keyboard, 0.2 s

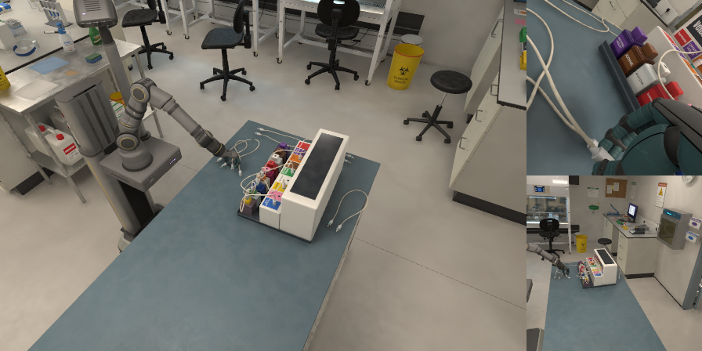R -155 1070 1088, 1 100 0, 99 -1 10, 8, tips 12 27 105, 20 48 106, 6 48 106. Base. Camera 1977, -1 72 69, 100 1 0

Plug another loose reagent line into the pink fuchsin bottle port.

> d20 r18 w22 i1 e4 l4 x8
